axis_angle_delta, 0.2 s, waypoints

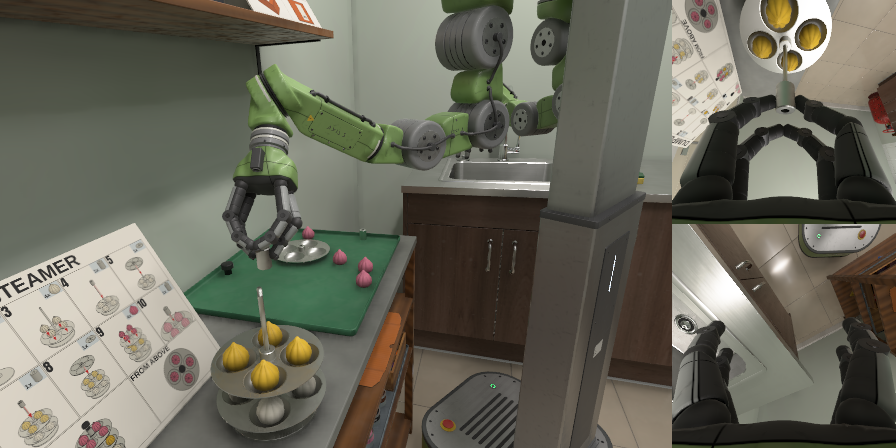R 410 -342 212, 0 0 -100, 0 100 0, 126, tips 18 -74 147, 18 74 147, -18 74 147, -18 -74 147. L 57 737 267, -40 44 -80, -75 -67 1, 16, tips 19 17 146, 18 -15 146, -18 -6 142, -18 5 142. Base. Camera -441 983 490, 74 -58 -33, -63 -78 -5

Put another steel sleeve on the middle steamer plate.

right position: 0.0 0.0 0.0; ring: 0.0 0.0 0.0
left position: -2.1 2.3 -0.2; rotation: 0.47 0.10 -0.88 1.2; gripper: 0.1; thumb: 0.0 -1.6 -0.7; index: 0.0 2.3 -1.0; middle: 0.0 1.3 -0.6; ring: 0.0 -1.2 -0.7
base: 0.0 0.0 0.0
